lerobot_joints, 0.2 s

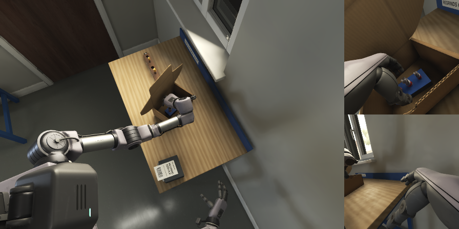R joints 6 9 89 74 -51 -23, 532 -129 888, 12 79 -60, 93 13 35, 96, tips 15 -12 123, 26 105 124, 5 106 125, -16 106 122, -40 102 103. L joints 37 2 46 -34 -95 109, 555 395 869, 1 0 -100, 34 -94 0, 63, tips 15 -8 125, 24 -85 125, 5 -86 125, -14 -86 122, -36 -86 110. Torso joints 535. Base. Camera 377 -79 2026, 12 34 -93, 91 -41 -3
{"right_j1.pos": 5.6, "right_j2.pos": 8.6, "right_j3.pos": 88.8, "right_j4.pos": 74.4, "right_j5.pos": -51.3, "right_j6.pos": -23.0, "right_grip.pos": 100, "right_thumb_x.pos": 15.0, "right_thumb_y.pos": -12.1, "right_thumb_z.pos": 123.1, "right_index_x.pos": 25.9, "right_index_y.pos": 105.5, "right_index_z.pos": 124.4, "right_middle_x.pos": 5.0, "right_middle_y.pos": 106.4, "right_middle_z.pos": 125.3, "right_ring_x.pos": -16.1, "right_ring_y.pos": 106.2, "right_ring_z.pos": 121.7, "right_little_x.pos": -39.7, "right_little_y.pos": 102.0, "right_little_z.pos": 103.2, "left_j1.pos": 36.7, "left_j2.pos": 1.7, "left_j3.pos": 45.8, "left_j4.pos": -33.6, "left_j5.pos": -94.6, "left_j6.pos": 109.5, "left_grip.pos": 65, "left_thumb_x.pos": 14.5, "left_thumb_y.pos": -7.9, "left_thumb_z.pos": 124.8, "left_index_x.pos": 24.0, "left_index_y.pos": -85.2, "left_index_z.pos": 125.4, "left_middle_x.pos": 5.0, "left_middle_y.pos": -85.8, "left_middle_z.pos": 125.4, "left_ring_x.pos": -14.2, "left_ring_y.pos": -85.7, "left_ring_z.pos": 121.7, "left_little_x.pos": -36.2, "left_little_y.pos": -85.7, "left_little_z.pos": 109.6, "t1.pos": 534.8, "forward.pos": 0.0, "left.pos": 0.0, "turn_left.pos": 0.0}

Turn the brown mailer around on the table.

{"right_j1.pos": 5.6, "right_j2.pos": 8.6, "right_j3.pos": 88.8, "right_j4.pos": 74.4, "right_j5.pos": -51.3, "right_j6.pos": -23.0, "right_grip.pos": 100, "right_thumb_x.pos": 15.0, "right_thumb_y.pos": -12.0, "right_thumb_z.pos": 123.1, "right_index_x.pos": 25.9, "right_index_y.pos": 105.4, "right_index_z.pos": 124.4, "right_middle_x.pos": 5.0, "right_middle_y.pos": 106.3, "right_middle_z.pos": 125.3, "right_ring_x.pos": -16.1, "right_ring_y.pos": 106.2, "right_ring_z.pos": 121.8, "right_little_x.pos": -39.7, "right_little_y.pos": 102.0, "right_little_z.pos": 103.2, "left_j1.pos": 36.3, "left_j2.pos": 1.8, "left_j3.pos": 53.8, "left_j4.pos": -34.1, "left_j5.pos": -101.0, "left_j6.pos": 105.0, "left_grip.pos": 65, "left_thumb_x.pos": 14.5, "left_thumb_y.pos": -8.0, "left_thumb_z.pos": 124.9, "left_index_x.pos": 24.2, "left_index_y.pos": -85.2, "left_index_z.pos": 125.4, "left_middle_x.pos": 5.0, "left_middle_y.pos": -85.6, "left_middle_z.pos": 125.4, "left_ring_x.pos": -14.2, "left_ring_y.pos": -86.3, "left_ring_z.pos": 121.7, "left_little_x.pos": -36.3, "left_little_y.pos": -85.6, "left_little_z.pos": 109.7, "t1.pos": 534.8, "forward.pos": 0.0, "left.pos": 0.0, "turn_left.pos": 0.0}
